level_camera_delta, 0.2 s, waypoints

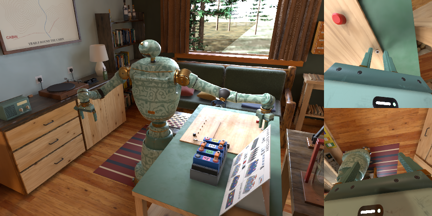R -580 754 1495, 3 100 9, -94 0 35, 110. L 694 766 1331, 1 100 -1, 43 -1 -90, 30. Base. Camera 802, -1 41 91, 100 2 0

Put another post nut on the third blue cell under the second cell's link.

R501501500501500500500 L500508499500500500499 B499500500
